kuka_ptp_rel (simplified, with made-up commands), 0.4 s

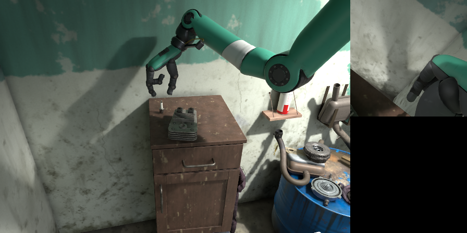R joints -27 24 83 33 -88 -59, 568 382 889, 0 0 -100, 0 100 0, 23, tips 21 28 154, 22 88 155, 9 54 93. Camera -307 542 1297, 84 -20 -50, -24 -97 0

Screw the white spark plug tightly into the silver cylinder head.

PTP_REL {A1 0.22, A2 1.13, A3 -1.87, A4 0.53, A5 -0.28, A6 -1.47}
